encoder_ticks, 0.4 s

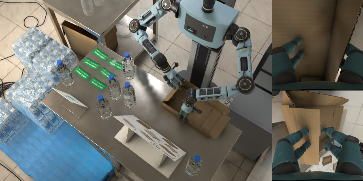R joints 35 39 -64 117 64 -55 -25, 360 35 114, 4 69 -72, 4 72 69, 37, tips 19 -27 130, 19 26 131, -19 26 131, -19 -26 130. L joints 68 41 -99 96 -116 67 60, 463 164 21, 10 0 -99, 99 -3 10, 73, tips 19 47 131, 19 -42 131, -19 -43 131, -19 47 131. Torso joints 816. Base. Camera 1236 439 1840, -35 -31 -88, -59 81 -5
2441,2489,1315,3384,2779,1425,1764,37,19,-27,130,19,26,131,-19,26,131,-19,-26,130,2821,2516,926,3144,731,2807,2733,73,19,47,131,19,-42,131,-19,-43,131,-19,47,131,816,0,0,2048

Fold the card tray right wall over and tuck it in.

2429,2485,1308,3373,2774,1442,1754,0,19,-5,124,19,-5,120,-19,-5,120,-19,4,120,2810,2518,917,3148,696,2786,2756,76,18,45,131,19,-46,132,-19,-44,131,-19,47,131,815,0,0,2048
